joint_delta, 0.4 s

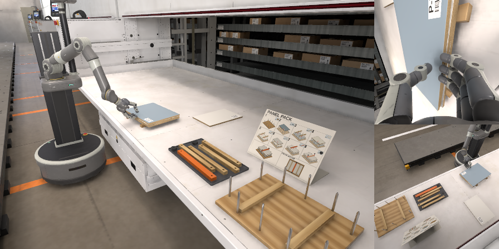R joints -35 58 -1 100 82 47 19, 475 492 635, -9 71 -70, 8 -70 -71, 16, tips 0 -23 176, 30 16 176, 0 16 176, -30 16 176. Torso joints 625. Base. Camera 2325 -122 1342, -79 47 -39, 52 85 -1

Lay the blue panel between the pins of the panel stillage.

R500550505465508493485511t500500499i500512504m500512504r500512504 T499 B500500500
